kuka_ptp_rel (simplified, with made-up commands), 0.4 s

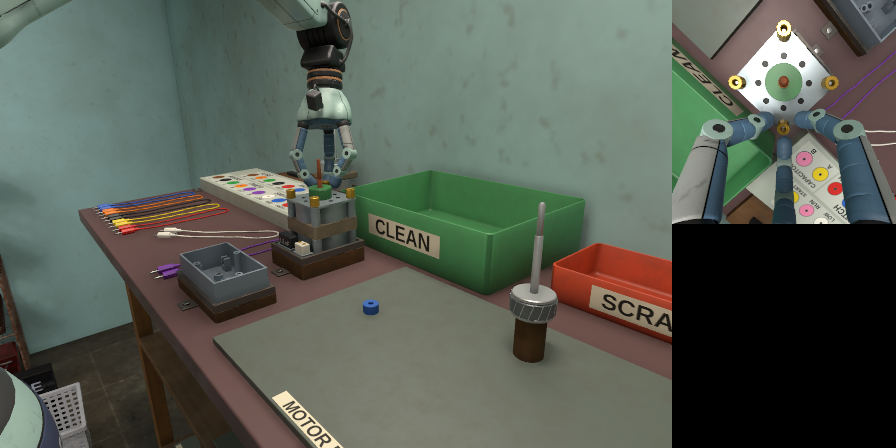R joints -24 48 61 -8 79 -79, 531 213 123, -19 -19 -96, -28 95 -13, 26, tips 0 -21 146, 19 11 146, -17 11 146. Torso joints 288. Base. Camera 93 -427 300, 55 77 -31, 80 -59 -5

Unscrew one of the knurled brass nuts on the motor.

PTP_REL {A1 0.04, A2 -0.01, A3 -0.02, A4 0.07, A5 0.01, A6 50.35}
GRIP(25.5)
